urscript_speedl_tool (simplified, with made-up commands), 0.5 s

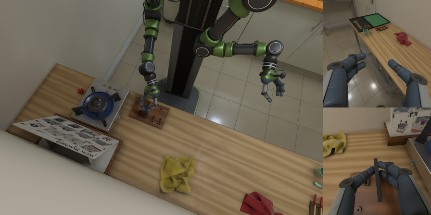R -44 1068 443, -30 57 -77, -93 0 36, 2, tips 0 -11 144, 12 9 146, -12 9 146. L 622 880 447, 42 57 -70, -86 0 -51, 50, tips 0 34 145, 12 -33 147, -12 -33 147. Base. Camera 1190, 4 92 39, 100 -4 0

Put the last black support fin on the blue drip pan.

right: speedl(in_tool([0.092, 0.065, -0.018, 0.73, 0.00, -0.51]), a=5)
right: rq_move(254)
right: set_thumb([0.000, 0.000, 0.000])
right: set_index([0.000, 0.000, 0.000])
right: set_middle([0.000, 0.000, 0.000])
left: speedl(in_tool([0.000, -0.001, -0.001, 0.00, 0.00, 0.00]), a=5)
left: rq_move(154)
left: set_thumb([0.000, 0.000, 0.000])
left: set_index([0.000, 0.000, 0.000])
left: set_middle([0.000, 0.000, 0.000])
set_base([0.000, 0.000, 0.000])
